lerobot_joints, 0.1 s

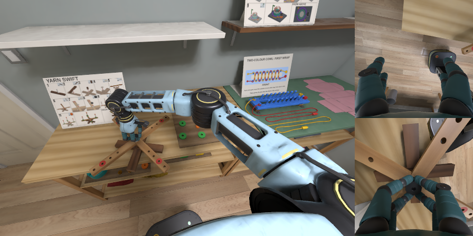R joints 87 -3 -96 59 -90 83 91, 513 59 105, 0 0 -100, -87 49 0, 0, tips 20 -9 129, 19 8 130, -19 9 130, -19 -8 130. L joints 111 80 -92 83 -89 109 -87, 430 517 282, 0 0 -100, 0 -100 0, 112, tips 19 66 131, 19 -66 131, -19 -66 131, -19 66 131. Torso joints 691. Base. Head -19 46. Camera 128 -24 592, 65 -23 -73, -33 -94 0
{"right_j1.pos": 86.8, "right_j2.pos": -2.8, "right_j3.pos": -96.0, "right_j4.pos": 58.6, "right_j5.pos": -89.8, "right_j6.pos": 83.2, "right_j7.pos": 91.0, "right_grip.pos": 0, "right_thumb_x.pos": 19.8, "right_thumb_y.pos": -8.5, "right_thumb_z.pos": 129.4, "right_index_x.pos": 18.6, "right_index_y.pos": 7.6, "right_index_z.pos": 129.8, "right_middle_x.pos": -18.6, "right_middle_y.pos": 9.4, "right_middle_z.pos": 130.2, "right_ring_x.pos": -18.6, "right_ring_y.pos": -7.7, "right_ring_z.pos": 129.9, "left_j1.pos": 111.4, "left_j2.pos": 80.3, "left_j3.pos": -92.4, "left_j4.pos": 83.1, "left_j5.pos": -88.7, "left_j6.pos": 109.0, "left_j7.pos": -87.1, "left_grip.pos": 100, "left_thumb_x.pos": 18.6, "left_thumb_y.pos": 66.1, "left_thumb_z.pos": 131.0, "left_index_x.pos": 18.6, "left_index_y.pos": -66.1, "left_index_z.pos": 131.0, "left_middle_x.pos": -18.6, "left_middle_y.pos": -66.1, "left_middle_z.pos": 131.0, "left_ring_x.pos": -18.6, "left_ring_y.pos": 66.1, "left_ring_z.pos": 131.0, "t1.pos": 691.1, "forward.pos": 0.0, "left.pos": 0.0, "turn_left.pos": 0.0, "pan.pos": -19.4, "tilt.pos": 46.5}

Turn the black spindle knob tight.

{"right_j1.pos": 86.6, "right_j2.pos": -3.0, "right_j3.pos": -96.1, "right_j4.pos": 58.2, "right_j5.pos": -89.8, "right_j6.pos": 83.1, "right_j7.pos": 91.9, "right_grip.pos": 0, "right_thumb_x.pos": 18.8, "right_thumb_y.pos": -3.5, "right_thumb_z.pos": 128.4, "right_index_x.pos": 18.6, "right_index_y.pos": -1.6, "right_index_z.pos": 125.7, "right_middle_x.pos": -18.6, "right_middle_y.pos": -0.5, "right_middle_z.pos": 126.2, "right_ring_x.pos": -18.6, "right_ring_y.pos": 1.4, "right_ring_z.pos": 125.8, "left_j1.pos": 111.3, "left_j2.pos": 80.2, "left_j3.pos": -92.4, "left_j4.pos": 82.9, "left_j5.pos": -88.7, "left_j6.pos": 108.9, "left_j7.pos": -87.1, "left_grip.pos": 100, "left_thumb_x.pos": 18.6, "left_thumb_y.pos": 66.1, "left_thumb_z.pos": 131.0, "left_index_x.pos": 18.6, "left_index_y.pos": -66.1, "left_index_z.pos": 131.0, "left_middle_x.pos": -18.6, "left_middle_y.pos": -66.1, "left_middle_z.pos": 131.0, "left_ring_x.pos": -18.6, "left_ring_y.pos": 66.1, "left_ring_z.pos": 131.0, "t1.pos": 690.8, "forward.pos": 0.0, "left.pos": 0.0, "turn_left.pos": 0.0, "pan.pos": -19.4, "tilt.pos": 46.5}
